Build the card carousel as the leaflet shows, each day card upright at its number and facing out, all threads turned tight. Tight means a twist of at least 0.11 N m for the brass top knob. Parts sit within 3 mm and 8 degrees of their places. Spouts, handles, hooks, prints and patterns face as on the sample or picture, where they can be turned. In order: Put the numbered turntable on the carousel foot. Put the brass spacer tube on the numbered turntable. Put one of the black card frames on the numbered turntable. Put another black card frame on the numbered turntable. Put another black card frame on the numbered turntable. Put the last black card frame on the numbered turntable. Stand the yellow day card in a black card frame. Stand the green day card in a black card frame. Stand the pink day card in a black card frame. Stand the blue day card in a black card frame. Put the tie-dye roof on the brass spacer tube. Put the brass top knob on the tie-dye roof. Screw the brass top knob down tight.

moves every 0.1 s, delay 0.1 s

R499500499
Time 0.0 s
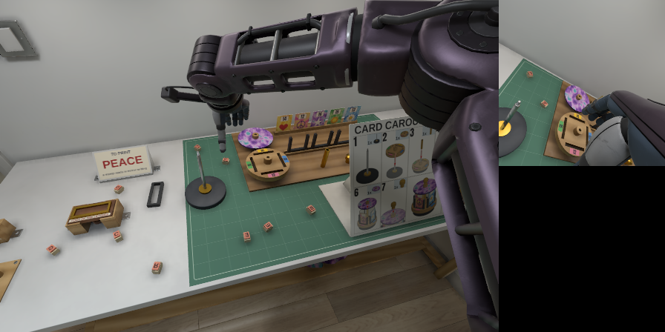C543 R486572354500600500511500599081t513490603i518589604m503590605r489590602l476588586e542516297 E507543

E490503
E465512
E432523
E404533
R500499499 E392536
E402533
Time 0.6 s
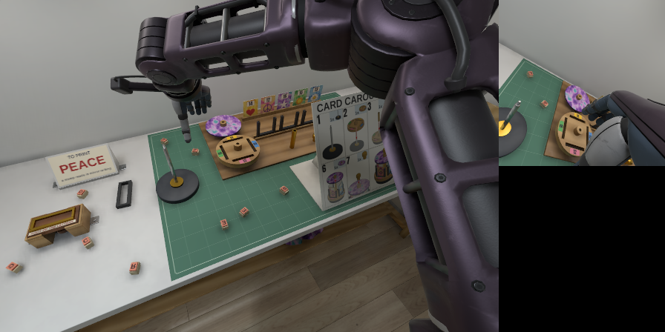C547 R460571349500600500491500600081t513490603i518589604m503590605r489590602l476588586e527515305 E495547

E431523
hold
hold
hold
hold
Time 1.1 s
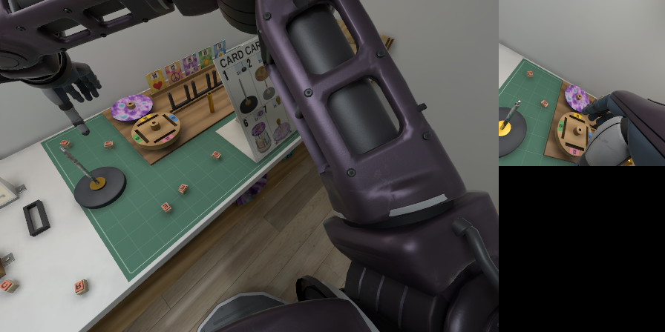C554 R422569330500600500457500590081t513490603i518589604m503590605r489590602l476588586e500513312 E474554

hold
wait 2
R500496499e500496500
R500489499e500490500
R500480499e500482500
R500474498e500477499
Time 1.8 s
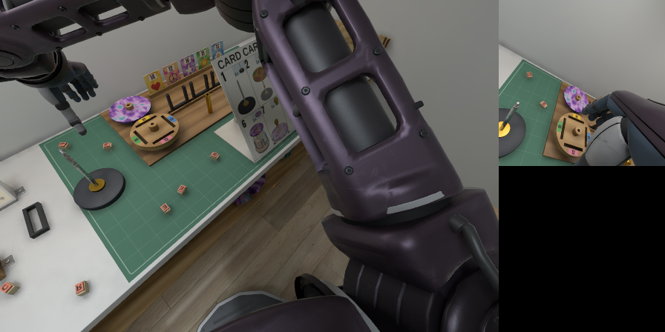C554 R421568330500600500456500590081t513490603i518589604m503590605r489590602l476588586e499513312 E474554

R499472498e500475499
R499474498e500476499
R499476499e500477500
R500478499e500477500
R500478499e500477501
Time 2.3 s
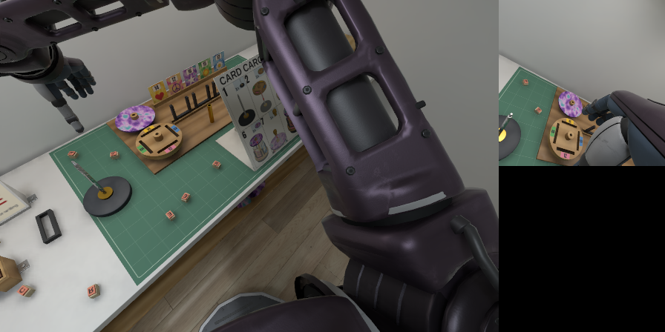C554 R421567330500600500456500590081t513490603i518589604m503590605r489590602l476588586e499513312 E474554

R500481498e500478501
R500487499e499484501
R500496499
hold
hold
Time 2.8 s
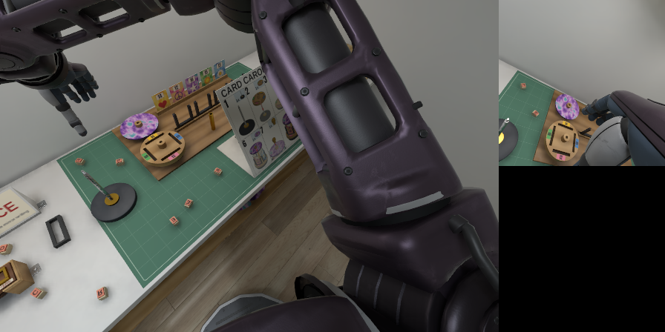C554 R421569330500600500456500590081t513490603i518589604m503590605r489590602l476588586e499513312 E474554

hold
hold
B500498502
B501494509
B503488518
B505482527
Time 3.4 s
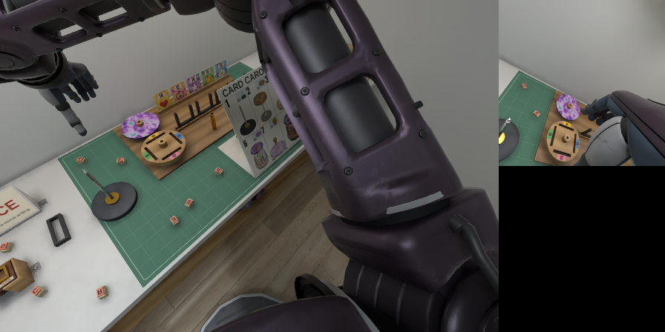C554 R421569330500600500456500590081t513490603i518589604m503590605r489590602l476588586e500513312 E474554

B506476536
B507471545
B509466552
B511461560
B512456567
